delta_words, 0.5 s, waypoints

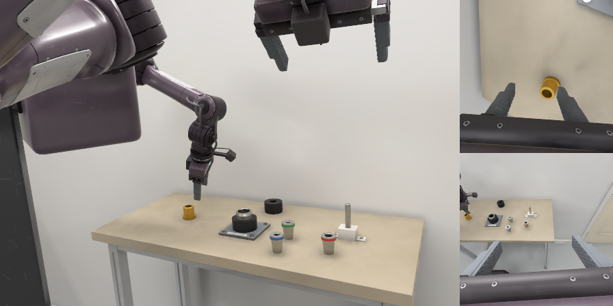R 124 -20 485, 35 57 75, 91 -2 -41, 110. L -115 337 1160, -13 90 41, -25 37 -90, 65. Base. Camera 434, -1 19 98, 100 7 0

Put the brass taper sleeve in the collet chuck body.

R right 0 L left 35 down 10 away 5 tipnear 4 cw 17 tipleft 28 B500500500
